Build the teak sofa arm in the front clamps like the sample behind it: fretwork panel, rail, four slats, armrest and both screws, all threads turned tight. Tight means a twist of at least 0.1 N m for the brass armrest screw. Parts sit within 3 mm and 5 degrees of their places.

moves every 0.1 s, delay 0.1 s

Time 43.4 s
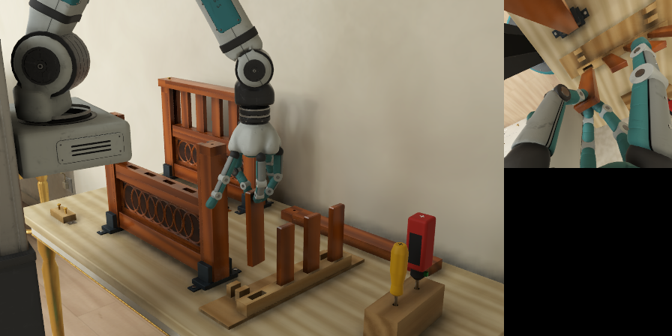C518 R499591519501600500580499440008t500487645i594470643m506510646r494510645l405469643e434447518

R494458529500483501500
R492464536500483501500
R492472543500483500500
R491480547501484500500m488476480r512477481
R490487549501485501500
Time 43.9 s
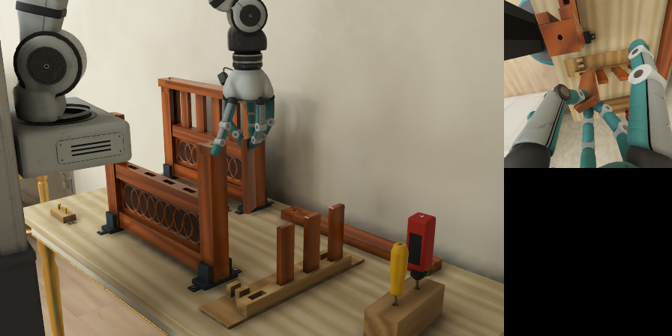C518 R495571539501600499595499469008t500487645i593470644m506510646r494510645l405469643e418443521

R490492551501486501500
R488496551501487500500
R484498550501487500500
R479498549501486501500
R476498547501486501500
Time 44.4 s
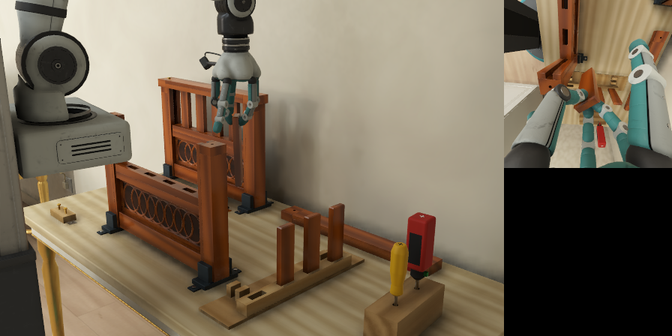C518 R487568567500600499600500496008t500486645i593470644m506510646r494510645l405469643e418443526

R472497544501486500500
R467497540501485500500m489475480r511477481
R462497536501485500500
R459497533501486500500
R456497529501486501500
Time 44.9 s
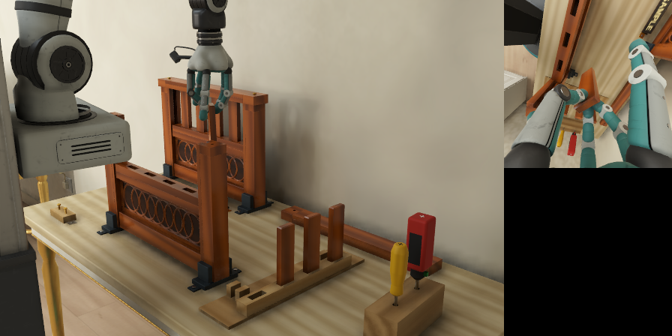C518 R469566590501600499597499524008t500486645i593470644m506510646r494510645l405469643e413443528

R454498525501486501500
R452498521500487501500r510476482
R450498519500487501500
R450498518501485501500
R451499518501484501500
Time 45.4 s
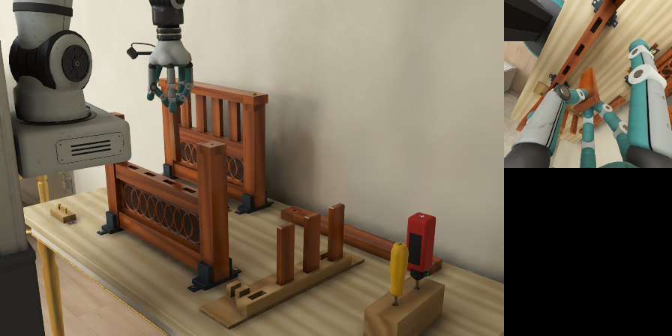C518 R442565602501600499588500548008t500486645i593470644m506510646r494510645l405469643e408442527

R454500517501485501500
R459501515500487501500
R466504512500491501500
R473507510m490474480r510476482
R485511505501499500500
